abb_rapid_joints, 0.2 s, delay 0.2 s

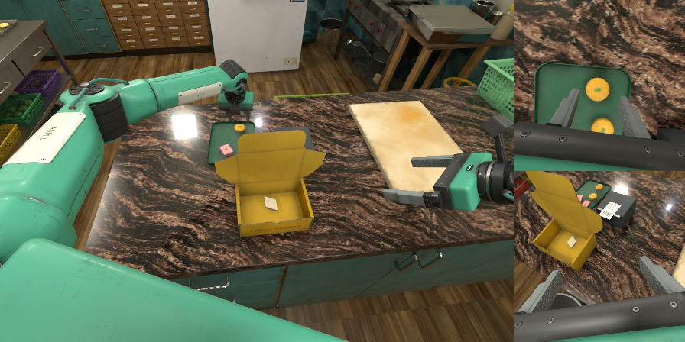R joints 39 62 -37 130 -99 58 -5, 506 -177 1174, 37 67 -64, 87 -50 -1, 110. L joints 76 31 -89 60 -110 67 46, 801 292 989, 28 6 -96, 22 -98 0, 55. Torso joints 786. Base. Head 17 51. Camera 129 22 1571, 60 18 -78, 29 -96 0
T_ROB_R: MoveAbsJ [39.0,61.9,-37.0,130.3,-99.0,57.8,-4.9], vmax, fine, tool0;
T_ROB_R: g_MoveTo 110.0;
T_ROB_L: MoveAbsJ [76.2,31.2,-88.6,60.0,-109.6,66.8,45.5], vmax, fine, tool0;
T_ROB_L: g_MoveTo 55.1;
Set_torso [786.0];
Set_base [0.0,0.0,0.0];
Set_head [16.7,50.8];

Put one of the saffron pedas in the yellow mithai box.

T_ROB_L: MoveAbsJ [73.2,28.7,-88.8,54.5,-110.1,63.0,43.5], vmax, fine, tool0;
